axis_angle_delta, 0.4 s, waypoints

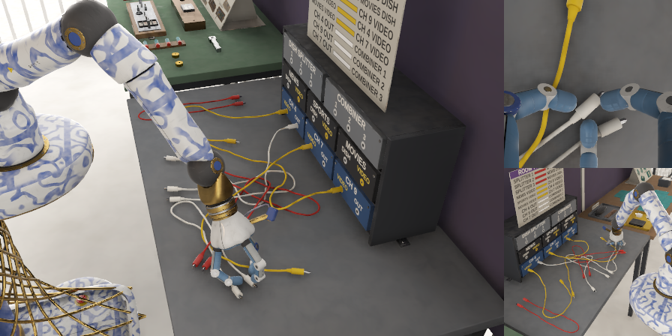R 506 -420 828, 20 -47 -86, -61 -75 27, 27, tips 0 -21 132, 19 11 133, -18 11 132. Base. Camera 317 -1067 1628, 23 76 -60, 96 -29 -1

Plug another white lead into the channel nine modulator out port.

position: 0.0 -0.1 -0.4; rotation: 0.83 0.56 0.07 0.4; gripper: 1.7; thumb: 0.0 0.6 0.1; index: -0.6 -0.4 0.0; middle: 0.4 -0.3 0.1
base: 0.0 0.0 0.0
